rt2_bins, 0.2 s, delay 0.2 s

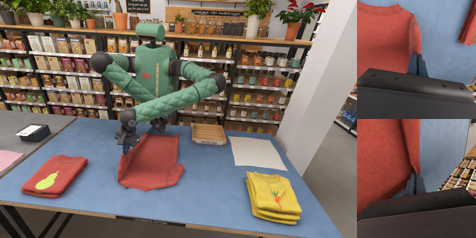R 518 55 29, -1 -71 -71, -1 -71 71, 4. L 859 23 134, -4 -21 -98, -26 -94 21, 2. Base. Camera 1505 323 711, -87 -5 -49, -9 100 5

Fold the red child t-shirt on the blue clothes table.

0 128 128 128 128 128 128 241 129 144 116 115 130 116 255 128 128 128
